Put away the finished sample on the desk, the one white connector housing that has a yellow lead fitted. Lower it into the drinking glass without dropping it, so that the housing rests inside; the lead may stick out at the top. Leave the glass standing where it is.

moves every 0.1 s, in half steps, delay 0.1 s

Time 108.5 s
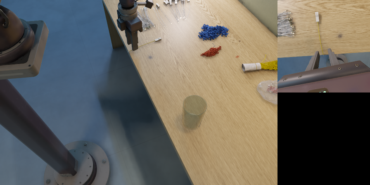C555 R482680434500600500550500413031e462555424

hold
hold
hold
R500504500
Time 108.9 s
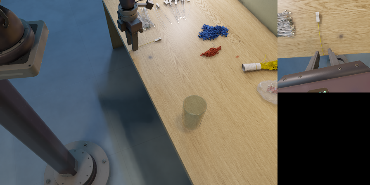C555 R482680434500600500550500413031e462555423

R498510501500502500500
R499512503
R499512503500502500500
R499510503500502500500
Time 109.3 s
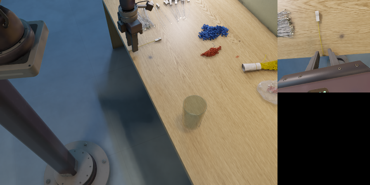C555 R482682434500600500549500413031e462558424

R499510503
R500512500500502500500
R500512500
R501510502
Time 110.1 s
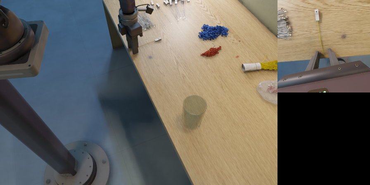C555 R482685435500600500547500412031e462561424

hold
hold
hold
hold
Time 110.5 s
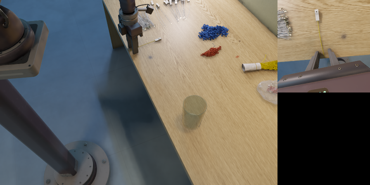C555 R482685435500600500548500412031e462561424

R499500498500500500469
hold
hold
R500500500500502500500
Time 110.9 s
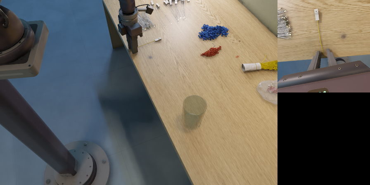C555 R482685434500600500548500412002e462561424

hold
hold
R500490500
R501476497498498501500
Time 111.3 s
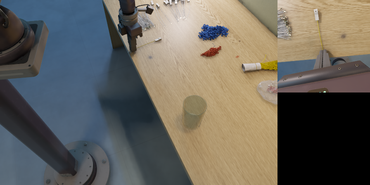C555 R482685434500600500547500412000e462560424

R505456485497494502500
R511440472493492504500
R520428452485488507500
R527420434479482511500
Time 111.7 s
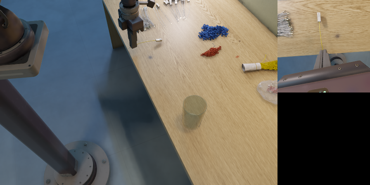C555 R484673429497600495552497415000e465549422

R532422419475476513500
R535426413473474514500
R538434409472474515500
R538438406472474515500
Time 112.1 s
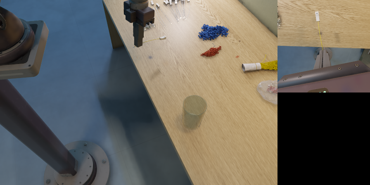C555 R491658411490597477567489426000e471538415

R540440405472476515500
R543442401472474515500
R544446400472474515500
R543448398471474513500
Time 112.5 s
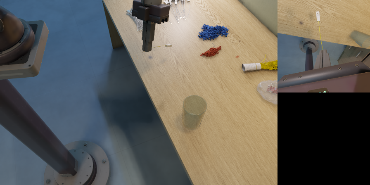C555 R500646391486589457580485442000e477533409

R544452400472474512500
R546452399472474515500
R548456398472474515500
R548458398471474513500
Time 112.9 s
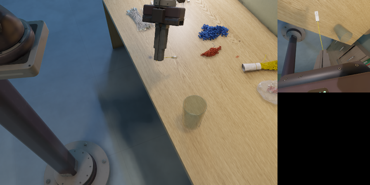C555 R509636371487578439591484461000e482533404

R548462398472474512500
R548464398473474514500
R549468397473474514500
R548472398472474512500
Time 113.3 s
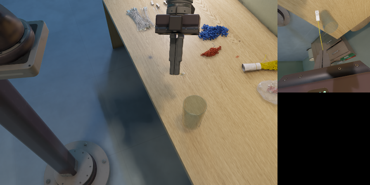C555 R519628349492564424597489481000e486535399

R544478412476476510500
R538484425480480510500
R527492448485486507500
R517496466490490504500
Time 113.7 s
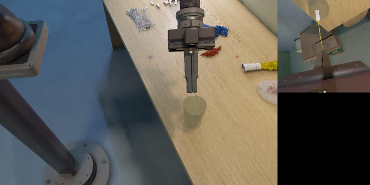C555 R526625334499552415600494495000e489540397

R509500485
hold
hold
hold
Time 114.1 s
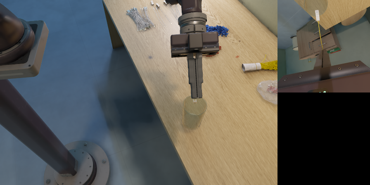C555 R528625332501551414600495498000e490541397

R501506502497498502500
R505512504495494503500
R508524509490490504500
R513538513485486507500
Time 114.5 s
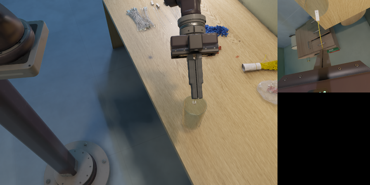C555 R529627332503547412600497501000e489545398

R516554518483482510500
R517566520481482512500
R514572519482482509500
R512572519485484507500
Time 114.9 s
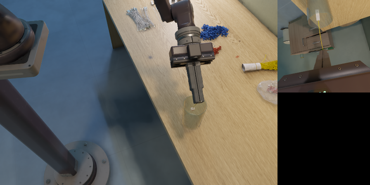C555 R532640336511535407599505513000e488565401

R507564515493490504500
R504554507
R502538503500498500500
R501524502
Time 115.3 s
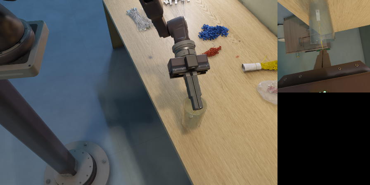C555 R533651338514532406598508517000e486578398

R501512502
hold
hold
hold
